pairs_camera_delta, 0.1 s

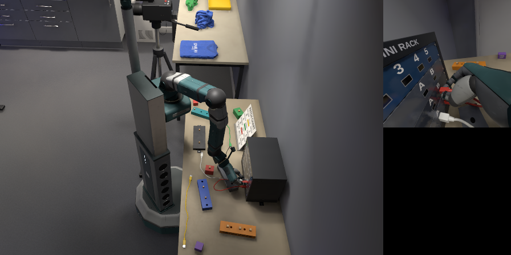R 290 294 1560, 81 45 38, -9 73 -67, 0, tips 12 40 122, 15 61 126, 7 45 63. Base. Camera 1423, 2 -69 -73

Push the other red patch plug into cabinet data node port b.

position x=+8 y=+0 z=+1 rotation rx=-0.5 ry=-0.3 rz=-0.3 thumb thumb_x=+7 thumb_y=+29 thumb_z=-14 index index_x=+8 index_y=-37 index_z=-19 middle middle_x=+0 middle_y=+0 middle_z=+0 | base forward=+0 left=+0 turn_left=+0.0
